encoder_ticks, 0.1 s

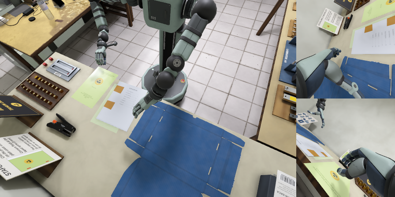R joints 69 82 62 123 -38 5 -108, 473 -239 877, 60 41 -68, 66 23 72, 22, tips 13 23 104, 18 57 105, 3 58 105, -10 59 102. L joints 126 16 14 68 -2 -34 -43, 651 202 957, -7 5 -100, -82 57 8, 81, tips 13 31 89, 18 -110 90, 3 -111 91, -11 -111 88. Torso joints 684. Base. Camera 901 390 1606, -39 -28 -87, -48 87 -6
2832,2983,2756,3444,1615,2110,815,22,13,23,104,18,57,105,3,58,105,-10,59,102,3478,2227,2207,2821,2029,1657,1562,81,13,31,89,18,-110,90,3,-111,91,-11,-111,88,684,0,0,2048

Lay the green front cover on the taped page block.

2736,2914,2718,3357,1403,2016,817,26,13,20,104,18,59,106,3,59,105,-10,60,102,3478,2227,2206,2821,2029,1657,1562,81,13,31,89,18,-110,90,3,-111,91,-11,-111,88,684,0,0,2048
